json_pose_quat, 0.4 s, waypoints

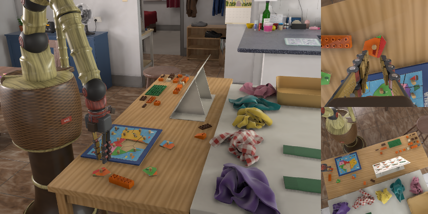R 592 -113 74, -1 1 -100, -98 -19 1, 25. Base. Camera 1470 -808 725, -59 71 -38, 78 63 -3
{"arm": {"position": [0.592, -0.113, 0.074], "rotation": [0.002, -0.770, 0.638, 0.007], "gripper": 0.025}, "base": [0.000, 0.000, 0.000]}

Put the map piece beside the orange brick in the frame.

{"arm": {"position": [0.595, -0.133, 0.066], "rotation": [-0.001, -0.775, 0.632, -0.002]}}
